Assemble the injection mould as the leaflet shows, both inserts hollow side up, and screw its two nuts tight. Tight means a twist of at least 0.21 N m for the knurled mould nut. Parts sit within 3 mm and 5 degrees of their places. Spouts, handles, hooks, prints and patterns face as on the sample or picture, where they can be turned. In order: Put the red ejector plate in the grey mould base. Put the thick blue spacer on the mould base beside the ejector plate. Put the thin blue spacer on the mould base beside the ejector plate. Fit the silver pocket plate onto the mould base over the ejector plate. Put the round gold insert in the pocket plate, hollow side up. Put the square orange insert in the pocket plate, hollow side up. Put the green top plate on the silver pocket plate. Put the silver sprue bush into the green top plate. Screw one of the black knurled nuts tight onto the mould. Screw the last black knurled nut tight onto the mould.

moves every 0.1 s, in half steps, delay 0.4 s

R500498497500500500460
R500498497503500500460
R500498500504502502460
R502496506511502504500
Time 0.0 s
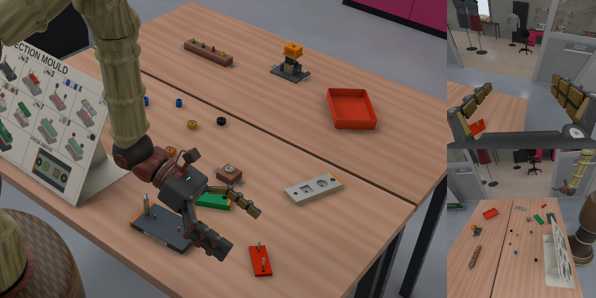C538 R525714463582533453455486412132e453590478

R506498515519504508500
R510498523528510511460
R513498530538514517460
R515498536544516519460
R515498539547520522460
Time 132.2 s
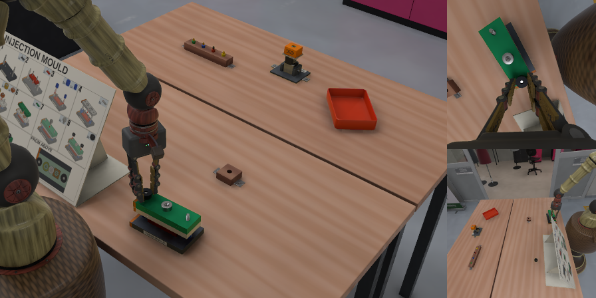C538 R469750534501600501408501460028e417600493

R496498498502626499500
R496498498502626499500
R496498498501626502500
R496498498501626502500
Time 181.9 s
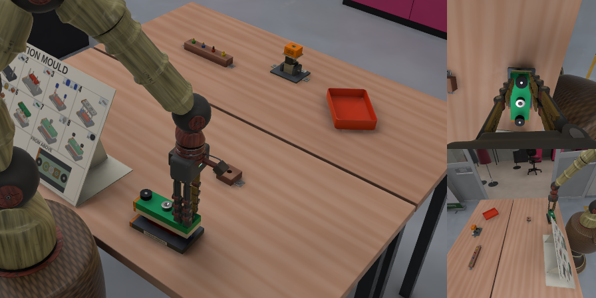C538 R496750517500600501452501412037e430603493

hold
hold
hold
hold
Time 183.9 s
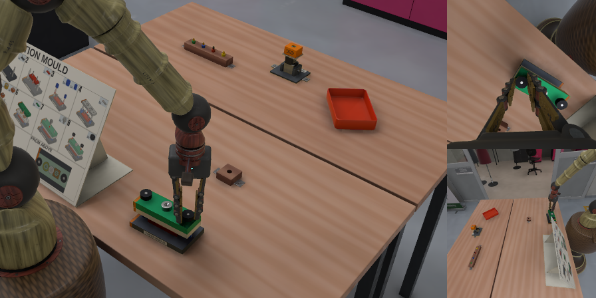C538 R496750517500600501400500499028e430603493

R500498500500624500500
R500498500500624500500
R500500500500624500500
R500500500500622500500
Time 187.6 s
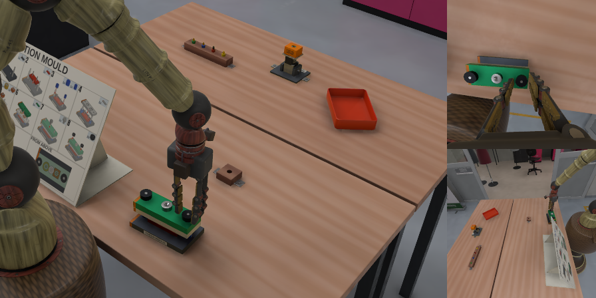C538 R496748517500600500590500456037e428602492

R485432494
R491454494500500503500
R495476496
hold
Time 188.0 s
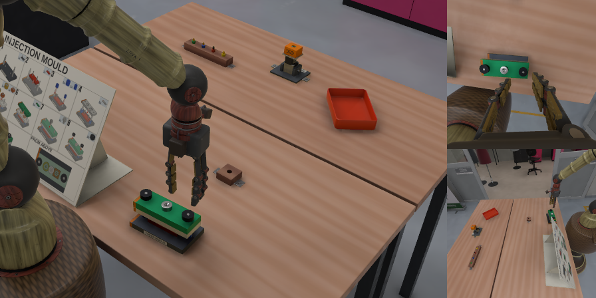C538 R494733516501600500590500456052e415598487

hold
hold
hold
R499498498
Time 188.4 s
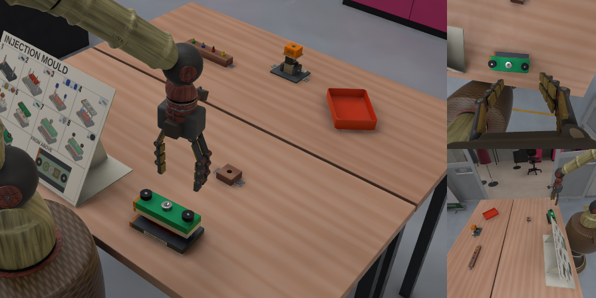C538 R491721515501600501590500456085e408597485

hold
hold
hold
hold
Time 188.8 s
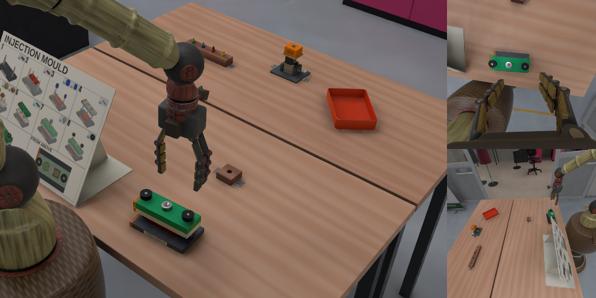C538 R491721515500600501590500456085e408597485

hold
hold
hold
hold
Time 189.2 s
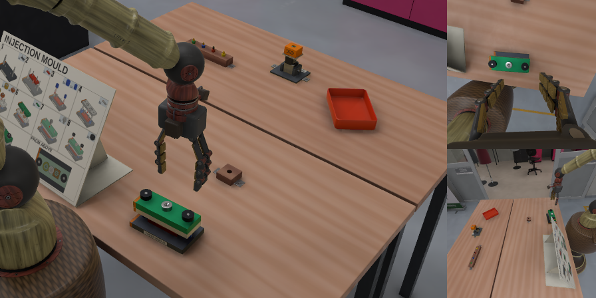C538 R491721515500600501590500456085e408597485

hold
hold
hold
hold
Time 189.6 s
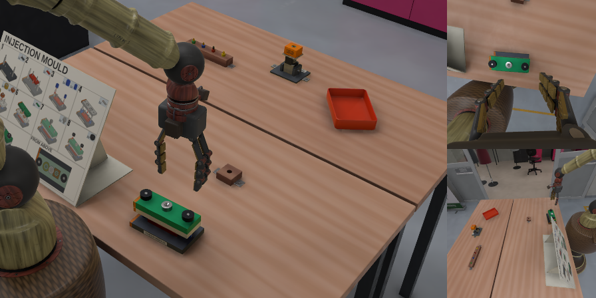C538 R491721515500600501590500456085e408597485

done
